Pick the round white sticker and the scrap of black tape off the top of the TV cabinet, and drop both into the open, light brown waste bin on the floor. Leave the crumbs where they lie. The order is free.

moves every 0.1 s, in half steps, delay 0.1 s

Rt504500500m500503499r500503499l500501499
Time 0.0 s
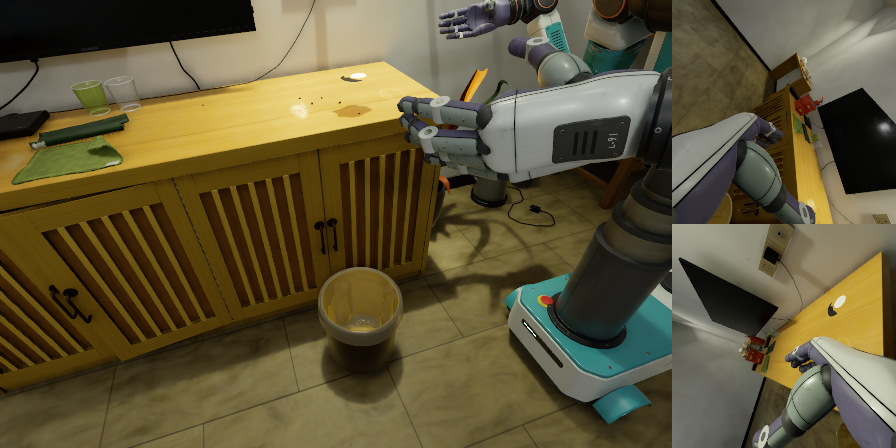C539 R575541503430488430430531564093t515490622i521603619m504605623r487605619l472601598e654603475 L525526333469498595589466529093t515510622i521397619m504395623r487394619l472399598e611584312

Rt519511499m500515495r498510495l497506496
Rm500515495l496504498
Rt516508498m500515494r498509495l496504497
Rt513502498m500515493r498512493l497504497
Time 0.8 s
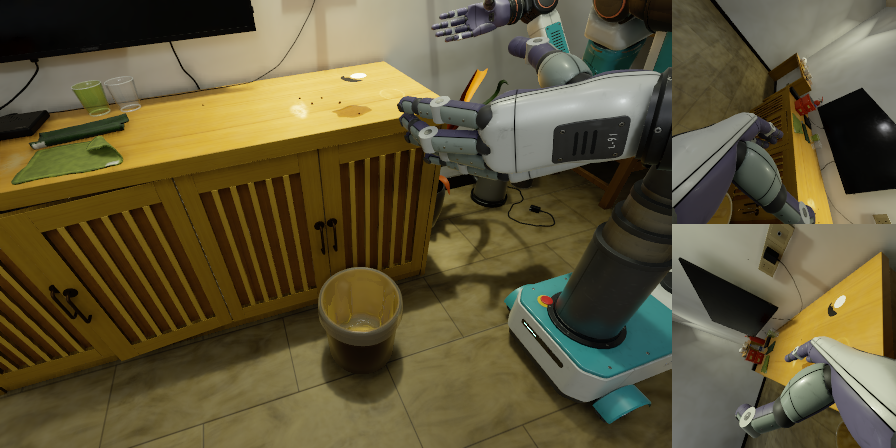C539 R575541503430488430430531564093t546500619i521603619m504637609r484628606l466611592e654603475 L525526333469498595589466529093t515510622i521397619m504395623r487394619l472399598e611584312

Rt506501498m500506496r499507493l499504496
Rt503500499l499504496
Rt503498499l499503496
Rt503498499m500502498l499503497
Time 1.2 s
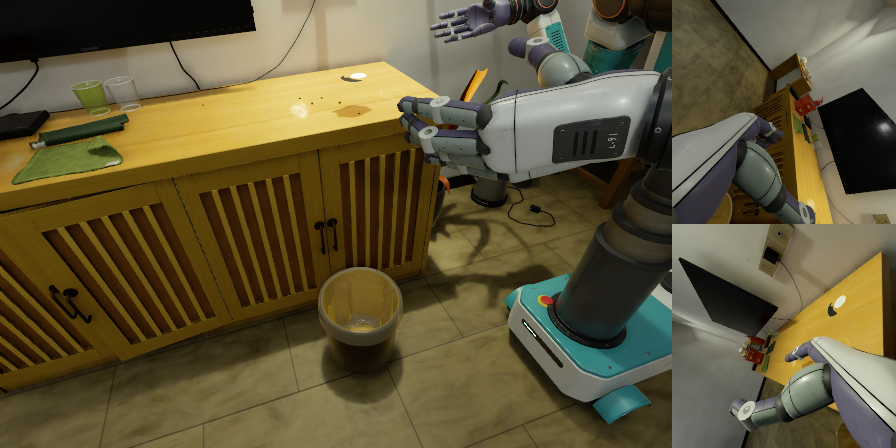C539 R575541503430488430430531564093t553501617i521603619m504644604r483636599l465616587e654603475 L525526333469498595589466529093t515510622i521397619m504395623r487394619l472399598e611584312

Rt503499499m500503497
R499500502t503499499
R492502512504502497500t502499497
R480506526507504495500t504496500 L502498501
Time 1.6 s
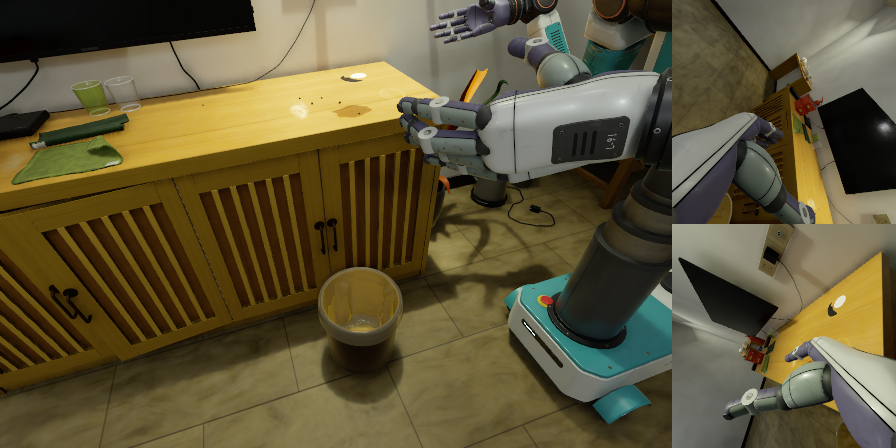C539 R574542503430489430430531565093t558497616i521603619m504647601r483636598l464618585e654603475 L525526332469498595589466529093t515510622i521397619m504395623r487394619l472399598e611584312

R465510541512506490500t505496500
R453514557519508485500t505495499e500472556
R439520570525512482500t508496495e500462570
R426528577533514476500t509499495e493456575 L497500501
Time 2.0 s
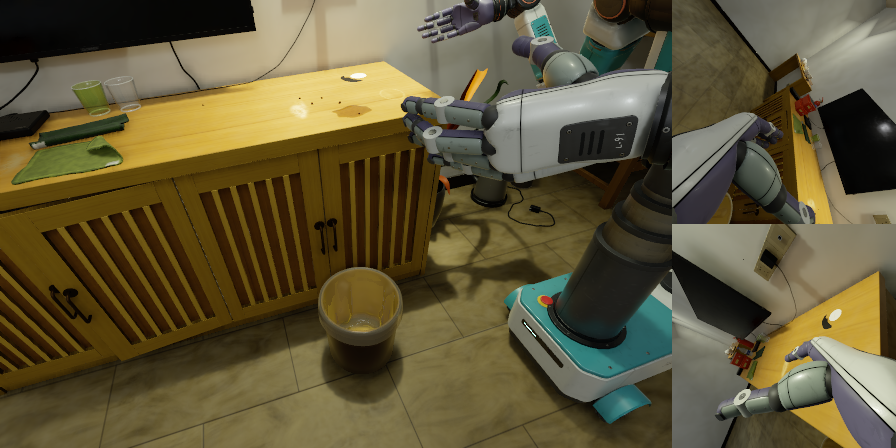C539 R565545514426504433436529571093t564493615i521603619m504647601r483636598l464618585e652599484 L526526332468498595589466529093t515510622i521397619m504395623r487394619l472398598e612584312

R417534583539514473500t510501494e483446581 L497500501
R412538587546514468500t509502495e476436585
R411544589552512464500t508502495e473428583
R410546586559510461500t507501495e466422579
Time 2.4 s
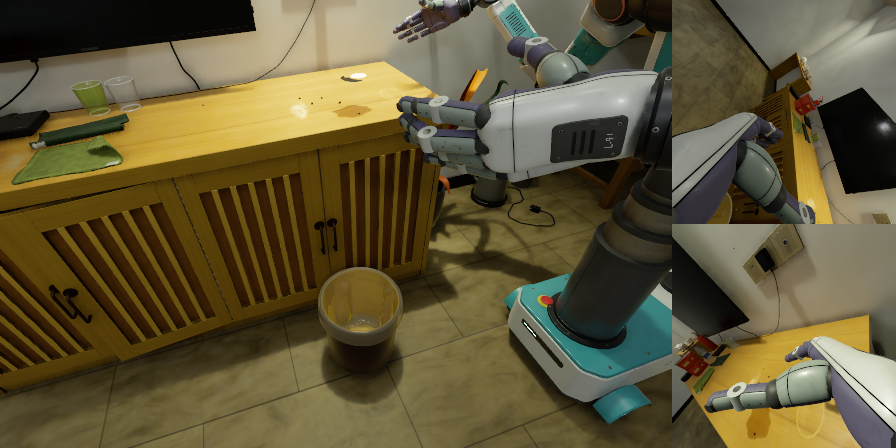C539 R546554533425540447449517584093t576494608i521603619m504647601r483636598l464618585e649587502 L525526333469498595589466528093t515510622i521397619m504395623r487394619l472398598e611584313

R411546580564508459500t507501495e460420572
R421540578569506459500t506501496e456418563 L499500497
R434532576570502460500t506501496e453422552
R442524569567500463500t506502495e451426542
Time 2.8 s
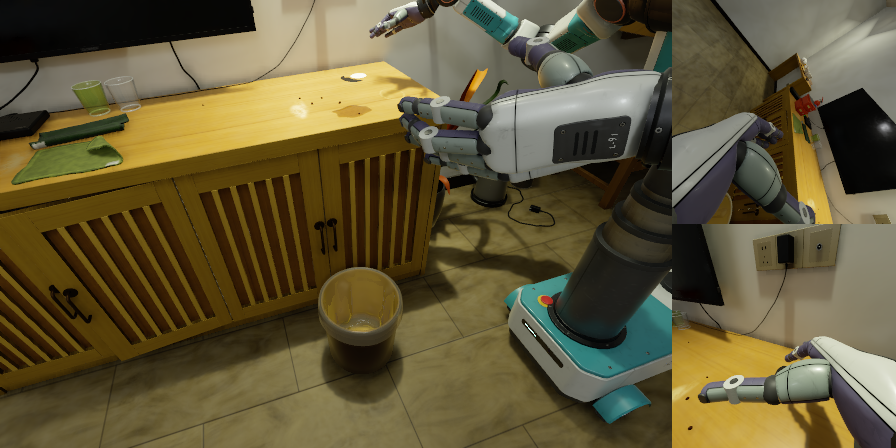C539 R528565552443579479453489587093t585495602i521603619m504647601r483636598l464618585e641569518 L525526333469498595589466529093t515510622i521397619m504395623r487394619l472398598e611584312

R452516563563498465500t507503494e454432532
R462508552557496469500t507503494
R470502541547494475500t505502495
R475498530537496481500t505501495
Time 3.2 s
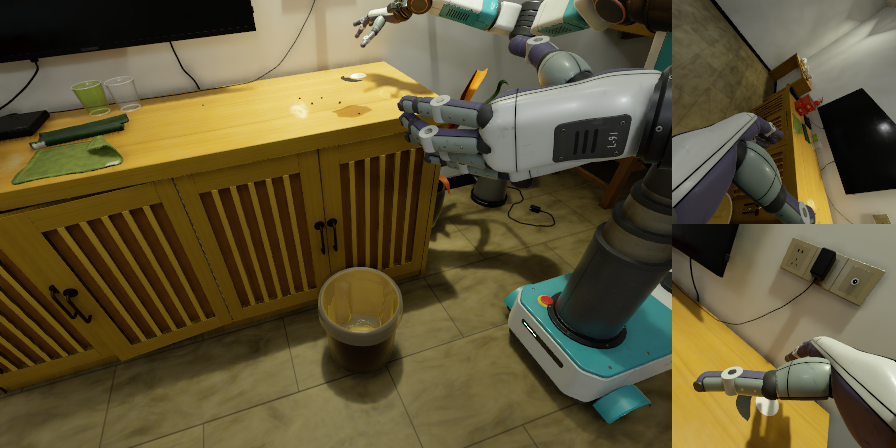C539 R519569566465592518444464575093t594498595i521603619m504647601r483636598l464618585e630555525 L525526333469498595589466529093t515510622i521397619m504395623r487394619l472398598e611583312

R485498519525498486500t505501495 L503500499
R494496508513498493500t505501496
R499498502t505502495
Rt506504492 L500498500
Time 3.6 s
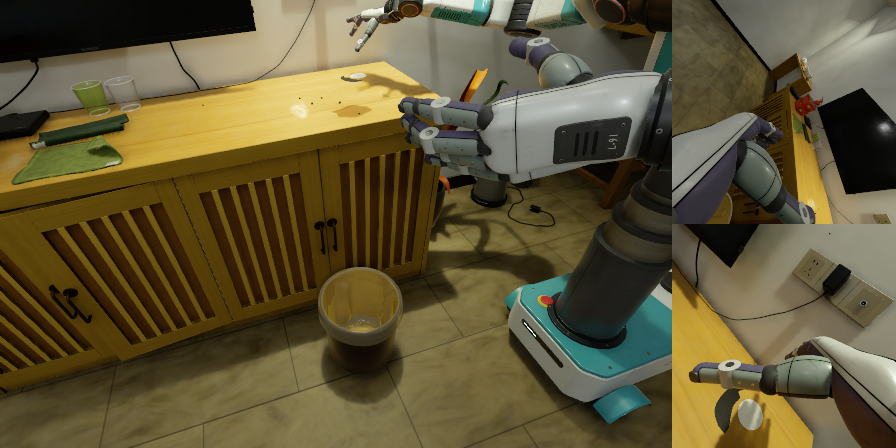C539 R516569570472591531439458568093t600500589i521603619m504647601r483636598l464618585e626550526 L525526332469498595589466529093t515510622i521397619m504395623r487394619l472398598e612584312

Rt508507489
Rt506505492
Rt504502494
Rt505501492
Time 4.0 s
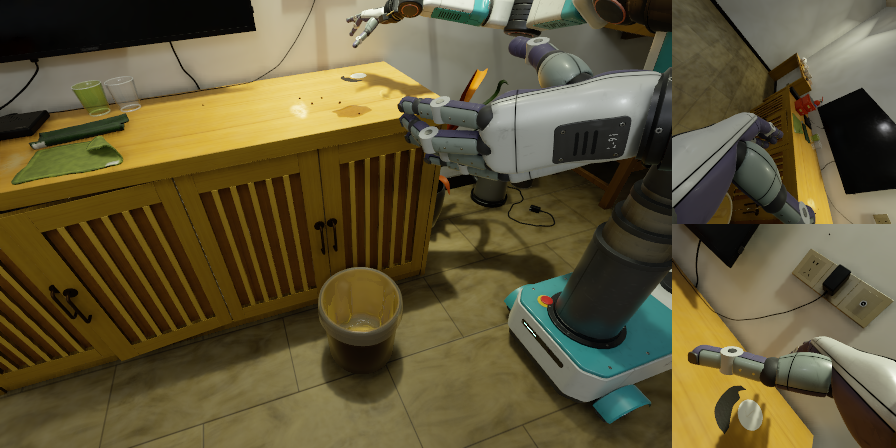C539 R516569570472591531439458568093t608506578i521603619m504647601r483636598l464618585e626550526 L525526332469498595589466529093t515510622i521397619m504395623r487394619l472398598e611584312

Rt506500488
R502498501t508502485
Rt506503486
R500498500t504507489
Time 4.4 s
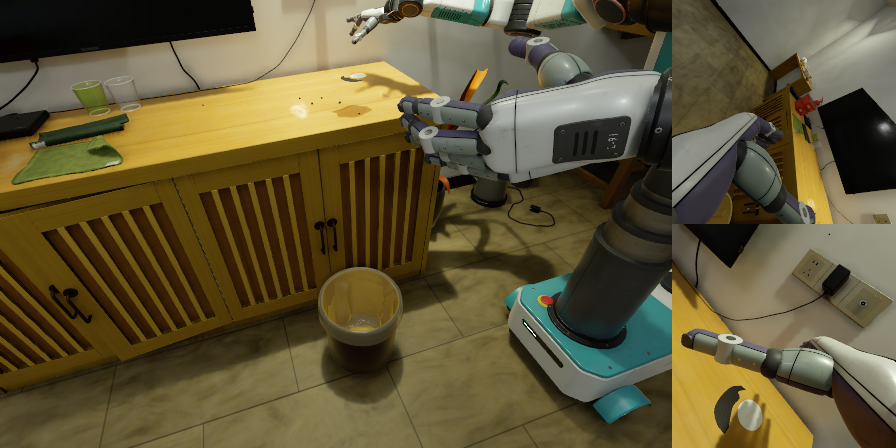C539 R516569570472591531439458568093t616508564i521603619m504647601r483636598l464618585e626550526 L525526332469498595589466529093t515510622i521397619m504395623r487394619l472398598e611584312

Rt503512490
Rt500511495
R502508501t499509497e492540489 L500510500e507508486
R500526500t499506498e478592473 L498530499e513524471
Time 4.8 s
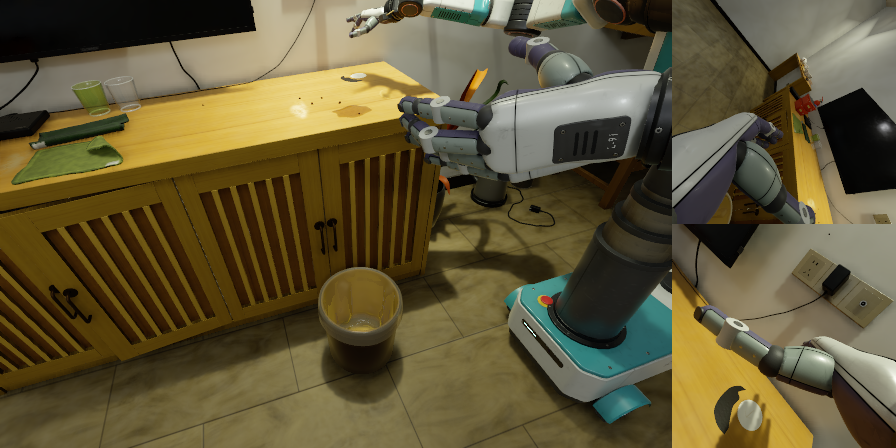C539 R516569570472591532439458567090t619520553i521603619m504647601r483636598l464618585e626550526 L525526333469498595589466529093t515510622i521397619m504395623r487394619l472398598e611584312

R498544499t499504498e470618462 L496544498501500498500e513538466
R498546499t500503498e465616459 L498546499e513542466
R503540499t500503497e465604459 L504538500e513538466
R503530499t500503497e465590464 L504528500e509530464
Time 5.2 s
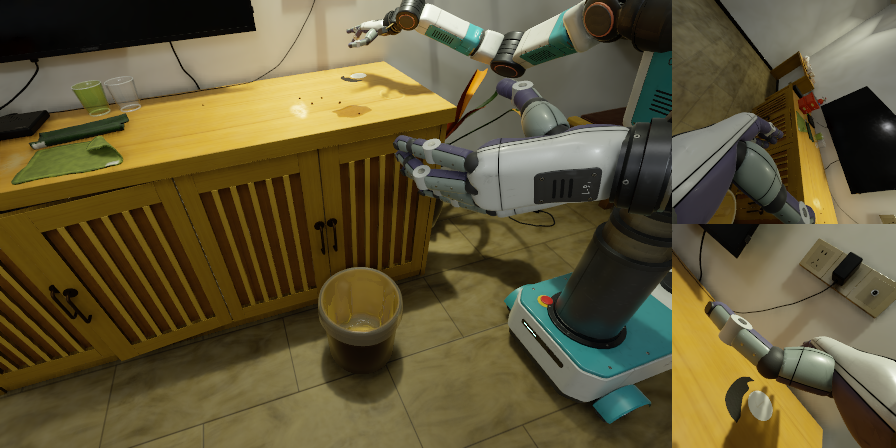C539 R516578570472591531439458568085t618526550i521603619m504647601r483636598l464618585e620572519 L525536332469499595589465529093t515510622i521397619m504395623r487394619l472398598e615591306

R502514501t500502497e465564468 L504510502499500502500e508514468
Rt500502497e477532479 Le506500480
Rt500502497
Rt500502497 L501500498
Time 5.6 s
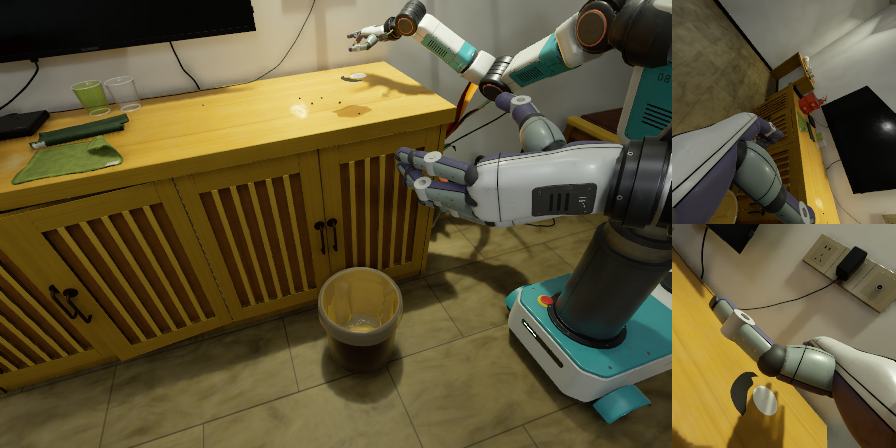C539 R516581570472591531439458568081t618529546i521603619m504647601r483636598l464618585e613586512 L525538333469499595589466529093t515510622i521397619m504395623r487394619l472398598e616594299

Rt500502497
Rt500502497
Re512490508
Rt500501499e525474522
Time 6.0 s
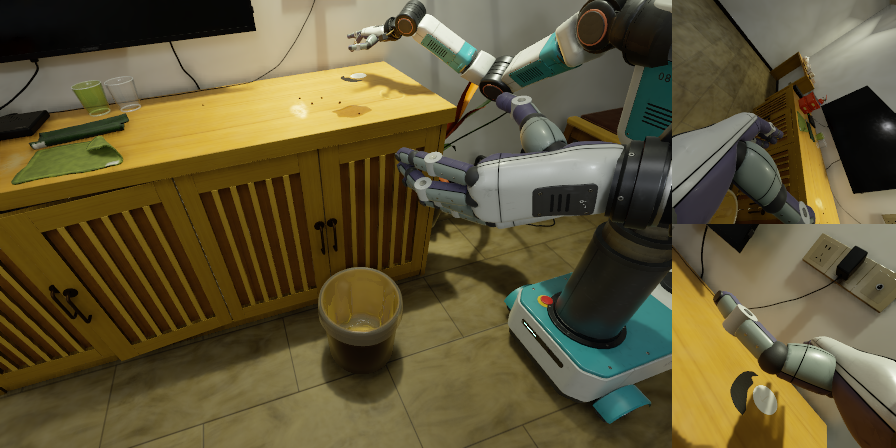C539 R516581570472591531439458568079t618532543i521603619m504647601r483636598l464618585e613586512 L525539332469499595589465529093t515510622i521397619m504395623r487394619l472398598e616594299

Re532462530
Rt499501500e530460529
Re527460525
R501498498t499501499e526456525
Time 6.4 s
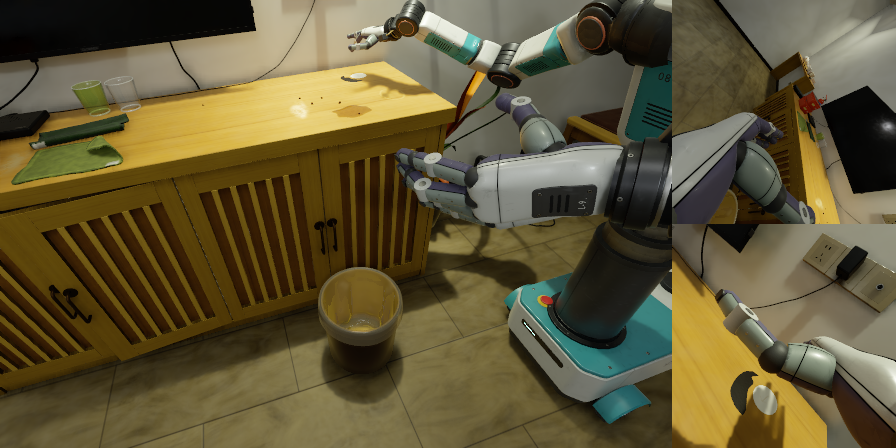C539 R516581570472591531439458568077t618533542i521603619m504647601r483636598l464618585e618579518 L525539332469499595589465529093t515510622i521397619m504395623r487394619l472398598e616594299

Re522456523
R500498500t501500500e518456521
Rt500500501e518456518
Rt500501500e514456516
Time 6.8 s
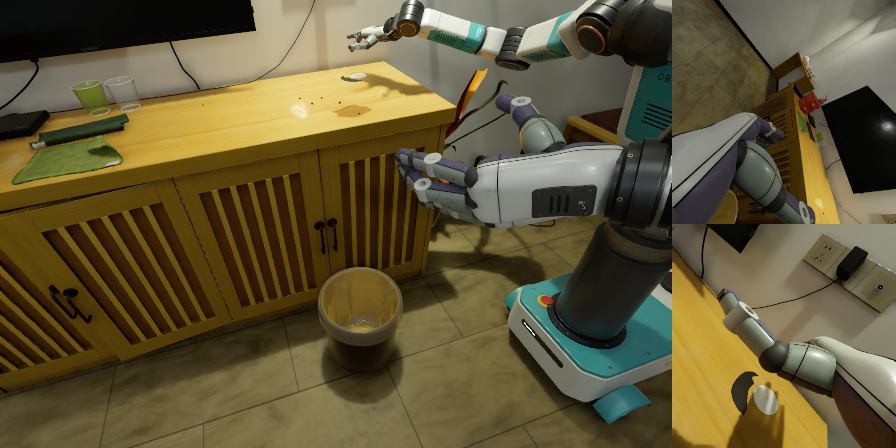C539 R516581570472591531439458568077t618533541i521603619m504647601r483636598l464618585e623570523 L525539332469499595589465529093t515510622i521397619m504395623r487394619l472398598e616594299

Re513458514
Rt500500499e511456513
Rt500499500e508458511
hold
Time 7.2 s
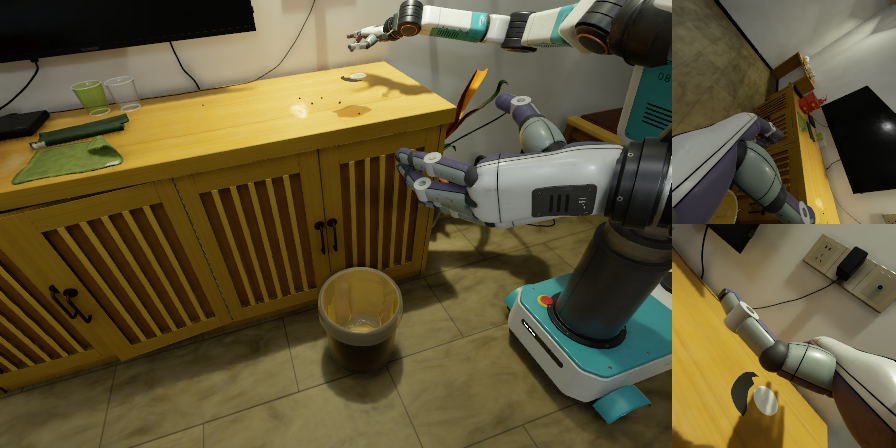C539 R516581570472591531439458568076t618534541i521603619m504647601r483636598l464618585e626560526 L525539332469499595589465529093t515510622i521397619m504395623r487394619l472398598e616594299

hold
R500500500
hold
L502498501
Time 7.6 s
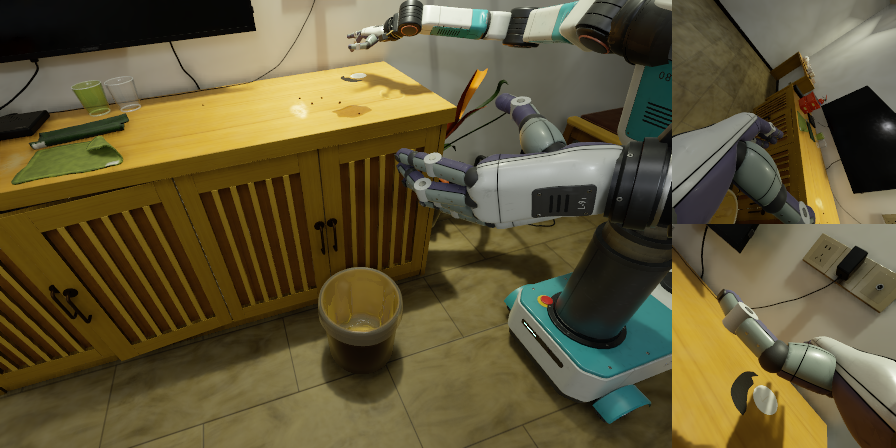C539 R516581570472591531439458568077t618533542i521603619m504647601r483636598l464618585e626557527 L525539332469499595589465529093t515510622i521397619m504395623r487394619l472398598e617594299

hold
R507508490e511498501
R514518478t500501500
R520526470
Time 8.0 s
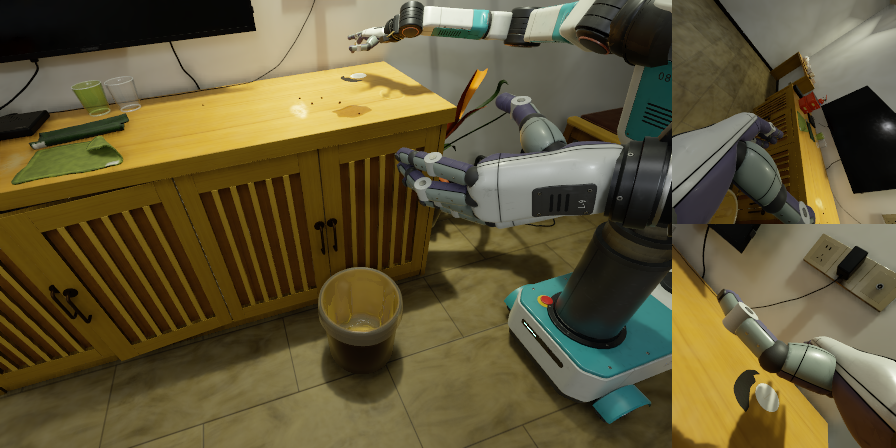C539 R517583569472591531439458568077t618533541i521603619m504647601r483636598l464618585e627557527 L525539333469499595589465529093t515510622i521397619m504395623r487394619l472398598e617594299

R523532465 L500498500
R524534463
R524534463
R524532463499500502500
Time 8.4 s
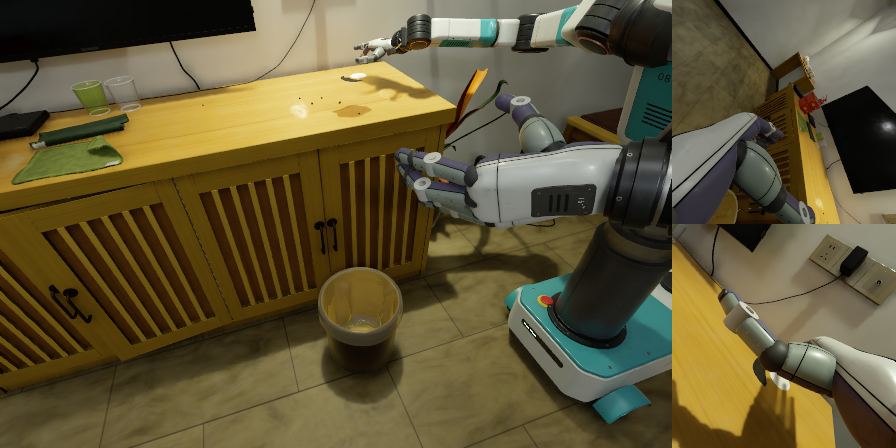C539 R522590561472591532439458567076t618534542i521603619m504647601r483636598l464618585e633561526 L525539333469499595589465529093t515510622i521397619m504395623r487394619l472398598e616594299

R523532465t500499500e523512494
R519536472500500500500
R512538481
R506526489
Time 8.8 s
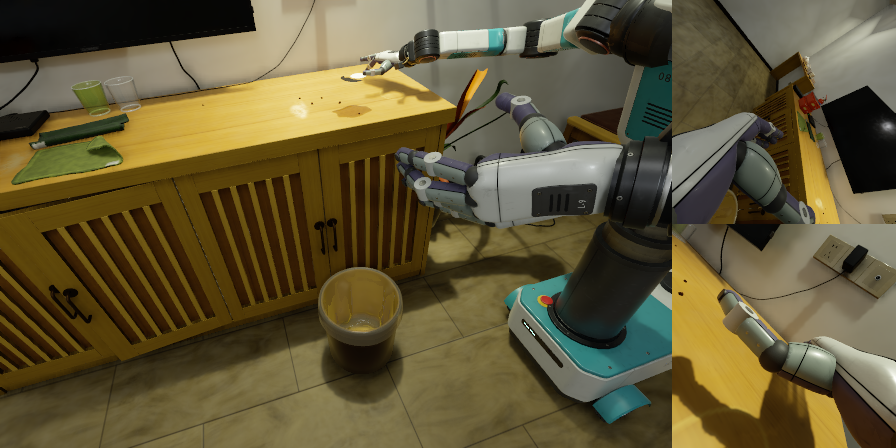C539 R526596554471590532440457568077t618534542i521603619m504647601r483636598l464618585e638564524 L525539333469499595589465529093t515510622i521397619m504395623r487394619l472398598e616594299

hold
Rt500501500
hold
R499500502t500500501
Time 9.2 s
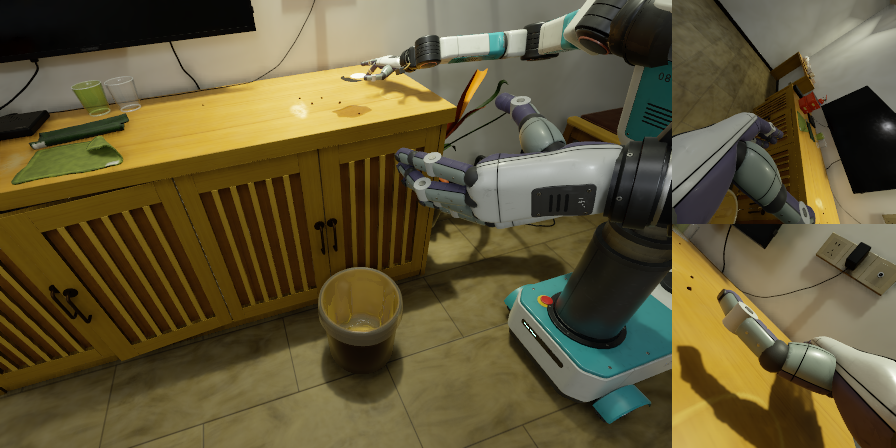C539 R527600553471590532440457568077t618534542i521603619m504647601r483636598l464618585e639566524 L525539333469499595589465529093t515510622i521397619m504395623r487394619l472398598e616594299

R485516519t500499500
R465538541t500500499
R467534537t500500499e463492506
R488524519t500500501
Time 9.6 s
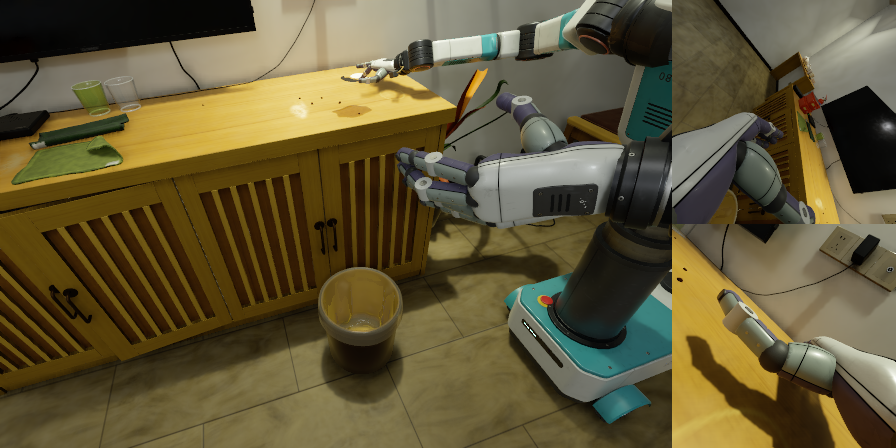C539 R522603558470590532440456567078t618534541i520606618m504647601r483636598l464618585e635565524 L526539332469499595589466529093t515510622i521397619m504395623r487394619l472398598e616594299

Rt500500501i502496502
R501518507i503493503
Rt500500499i504491503
R497506510i504489503
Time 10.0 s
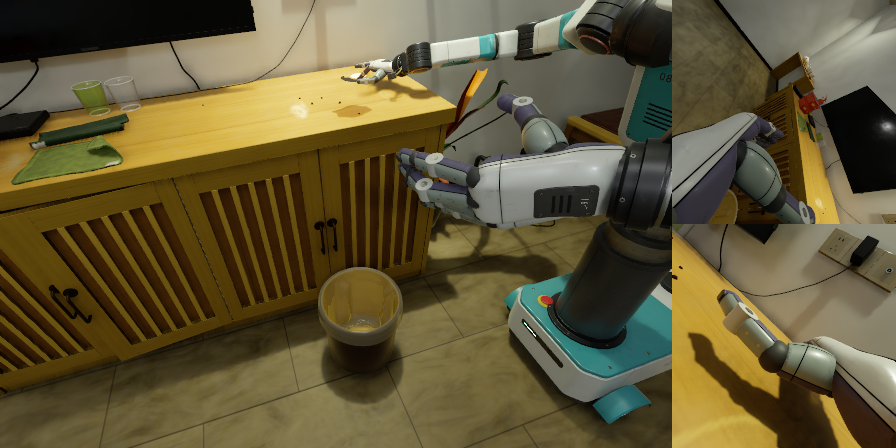C539 R521603559469589533441454566078t618533542i521605618m504647601r483636598l464618585e633565525 L526539332469499595589465529093t515510622i521397619m504395623r487394619l472398598e616594299

R494490512t499500500i503489503
R489476512t500501500i502492502
R490466511t501500500i500494502
R495470506t501500500i498498501
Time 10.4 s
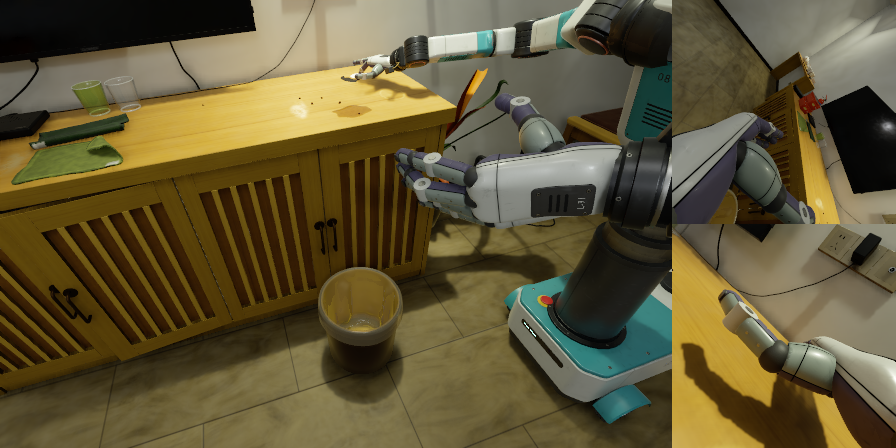C539 R520600561471590532440457567072t617534541i524595621m504647601r483636598l464618585e632564525 L525539333469499595589465529093t515510622i521397619m504395623r487394619l472398598e616594299

Ri497505498
R500498500t499500500i498509497
hold
R500498500
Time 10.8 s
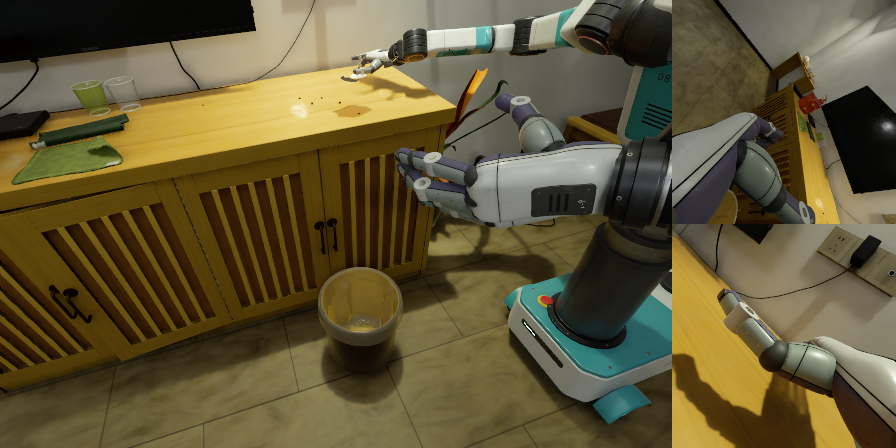C539 R519597562471590532440457568075t618534542i521601620m504647601r483636598l464618585e631562525 L525539333469499595589465529093t515510622i521397619m504395623r487394619l472398598e616594299

R499484502i500502499
R498466504e498486504
R498456504
R496454503
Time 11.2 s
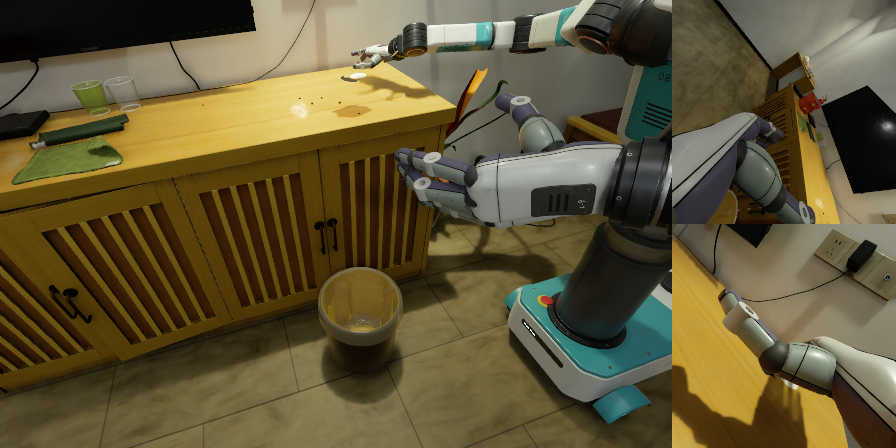C539 R519592562471590532440457568077t617534541i521603619m504647601r483636598l464618585e631561526 L525539333469499595589465529093t515510622i521397619m504395623r487394619l472398598e616594299

R497468501
hold
R502498501
hold
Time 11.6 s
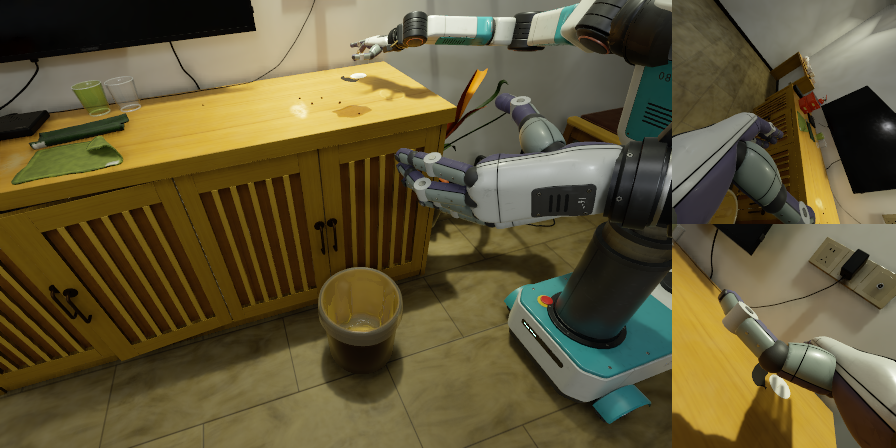C539 R518587562472591532440457568077t617534541i521604619m504647601r483636598l464618585e630560526 L525539333469499595589465529093t515510622i521397619m504395623r487394619l472398598e616594299

hold
R505510491
R510524476
R515534467
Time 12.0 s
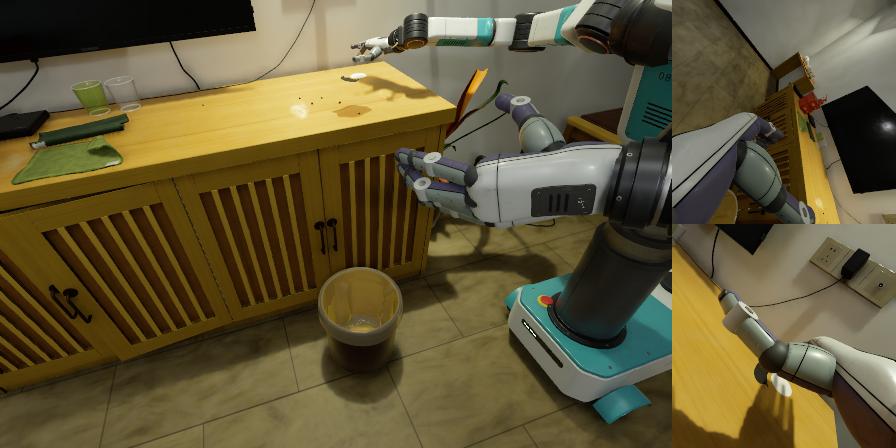C539 R519589561472590532440457568077t617534541i521604619m504647601r483636598l464618585e630560526 L525539333469499595589465529093t515510622i521397619m504395623r487394619l472398598e616594299

R517538464e515510497
R513540471
R507538481
R505526491
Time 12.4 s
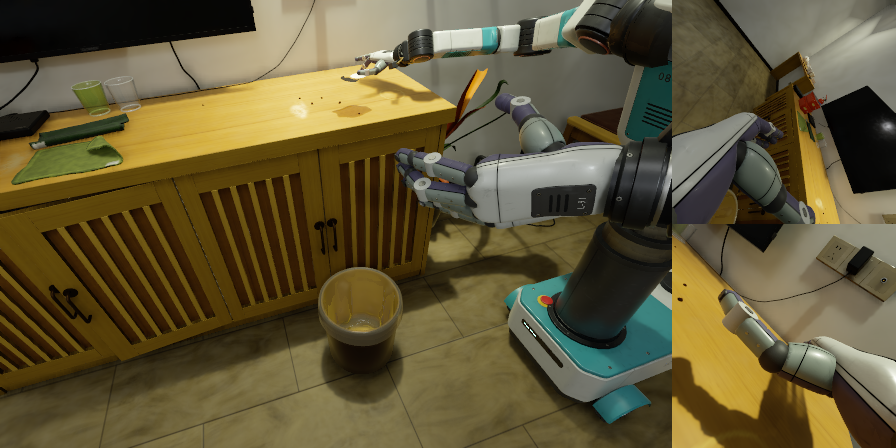C539 R522597554471590532440457568077t617534541i521604619m504647601r483636598l464618585e634563525 L525539333469499595589465529093t515510622i521397619m504395623r487394619l472398598e616594299

hold
R501500498
hold
R500500500
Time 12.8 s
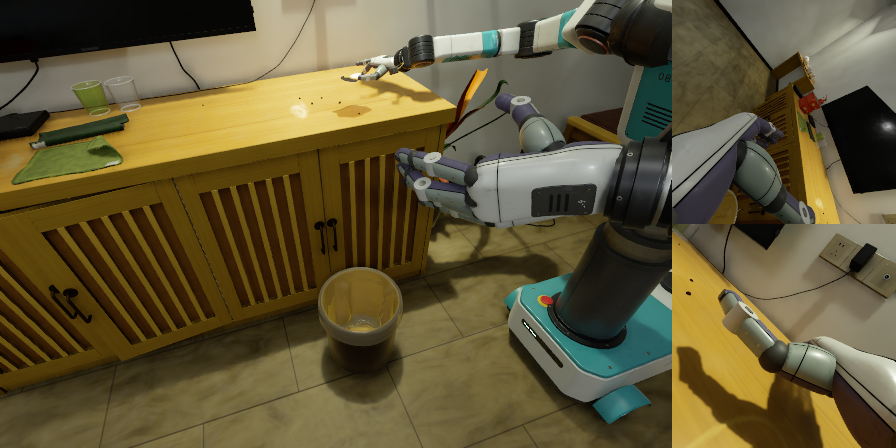C539 R522600553471590532440457568077t617534541i521604619m504647601r483636598l464618585e634564525 L525539333469499595589465529093t515510622i521397619m504395623r487394619l472398598e616594299

R485516517
R464540542
R466536539e460490504
R490532524i503506498e480490503
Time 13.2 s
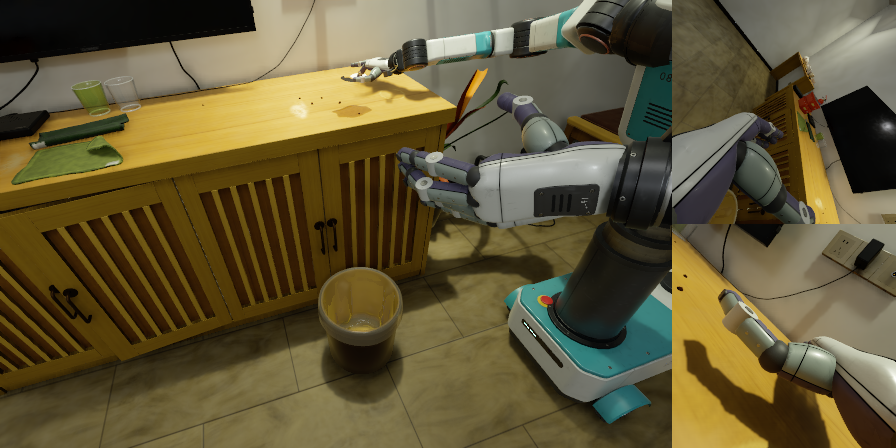C539 R518602558470590533440456567075t617534541i519601620m504647601r483636598l464618585e630564525 L526538332469498595589466529093t515510622i521397619m504395623r487394619l472398598e616594299

R497530514i505506498
Ri508510497 L495500504500500500500
Ri509512496
R493516517i509512495
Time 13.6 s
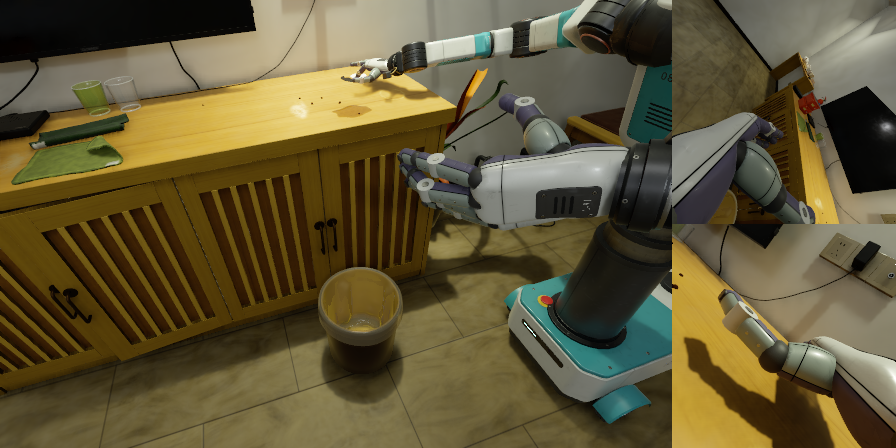C539 R517602558468588534441453566075t617534541i520599620m504647601r483636598l464618585e629563525 L526539332469498595589466529093t515510622i521397619m504395623r487394619l472398598e617594299

R488498519i509512495
R485470515i499501500
R491452509i494494502
R492442512i493493503
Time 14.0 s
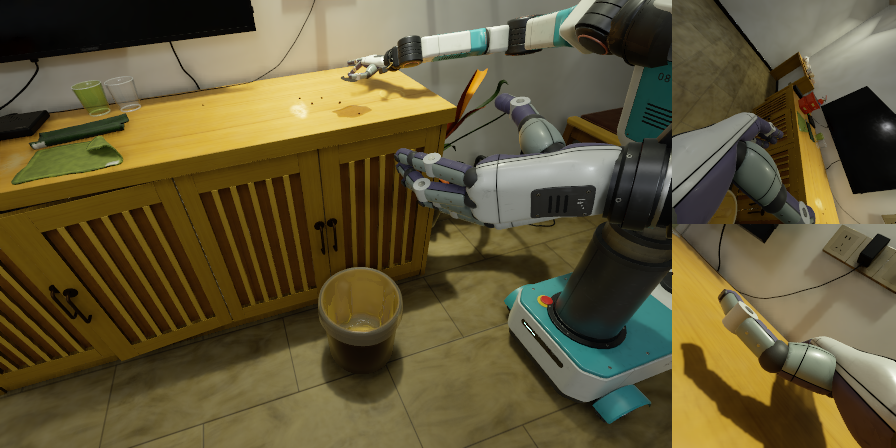C539 R515599561471590532440457567080t617534541i527610617m504647601r483636598l464618585e627562526 L525539332469498595589466529093t515510622i521397619m504395623r487394619l472398598e616595299

R492428512e493478505
R494440508
R496474503
hold
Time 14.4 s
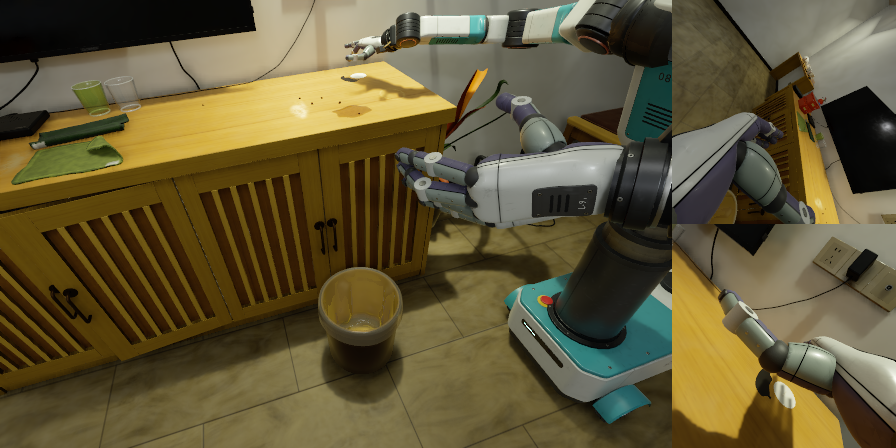C539 R513587563471591531440458568077t617534541i521604619m504647601r483636598l464618585e625558527 L525539332469498595589466529093t515510622i521397619m504395623r487394619l472398598e616594299

hold
R514514487
R527528474
R534536468
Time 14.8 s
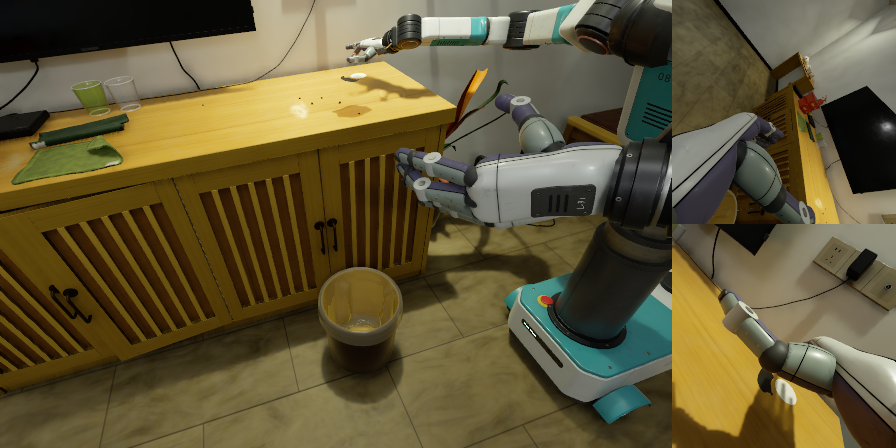C539 R515589561472591532440458568077t617534541i521604619m504647601r483636598l464618585e626558526 L525539333469498595589466529093t515510622i521397619m504395623r487394619l472398598e616594299

R533538467
R525538474
R516536486e515508497
R508524493
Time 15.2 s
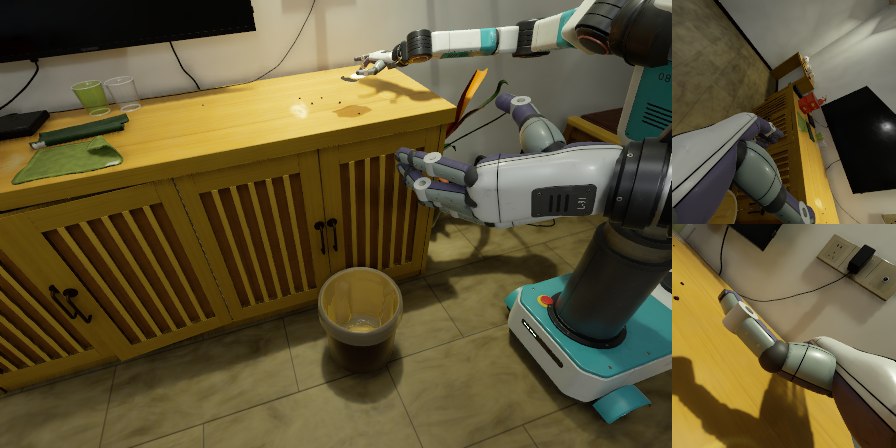C539 R521596556471590532440457568077t617534541i521604619m504647601r483636598l464618585e633564525 L525539332469498595589466529093t515510622i521397619m504395623r487394619l472398598e616594299

hold
hold
hold
R478520525
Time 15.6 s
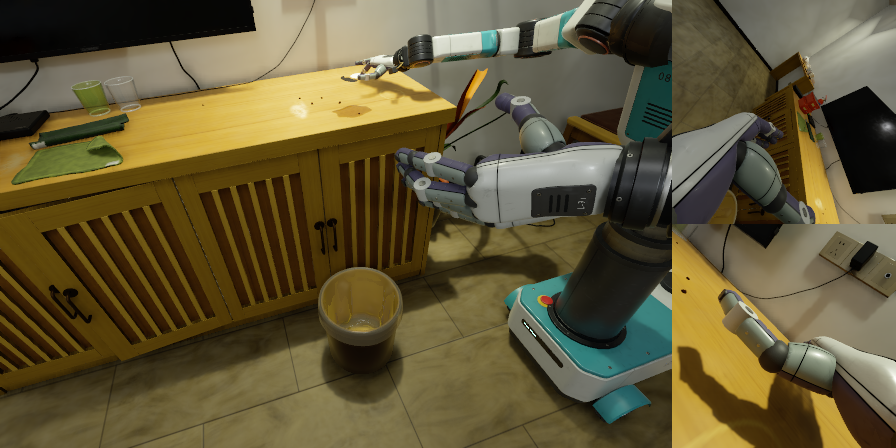C539 R522600555471590532440457568077t617534541i521604619m504647601r483636598l464618585e634564525 L525539332469498595589466529093t515510622i521397619m504395623r487394619l472398598e616594299

R460540547
R471528534
R494520515
Ri502498501
